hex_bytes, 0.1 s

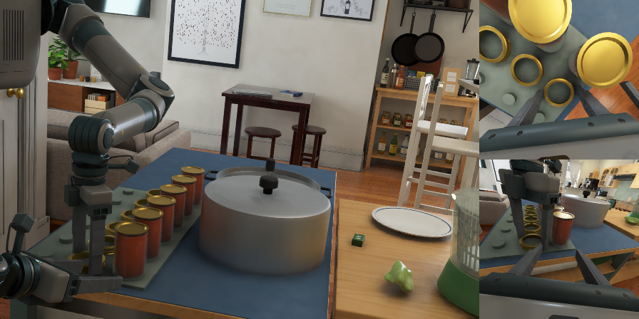R -218 494 939, 48 34 81, 86 0 -51, 86. L -260 511 1038, 0 100 0, 56 0 -83, 86. Base. Camera 535, 3 25 97, 99 -10 0

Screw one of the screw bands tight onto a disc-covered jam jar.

8008008008008008005377FD8048028088037FF797800800800
